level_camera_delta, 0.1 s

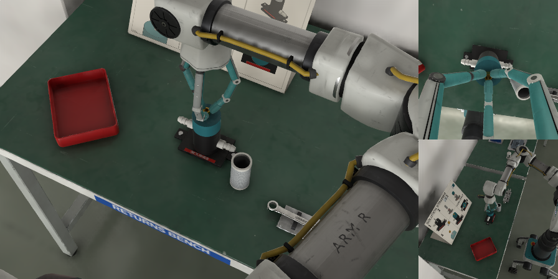R -6 719 557, 0 100 0, 69 0 -73, 8, tips 0 -10 199, 9 5 200, -9 6 199. Base. Camera 845, 0 83 56, 100 0 0

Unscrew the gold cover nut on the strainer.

R499500500500520500501t500499500i501501500m499500500 B500500500
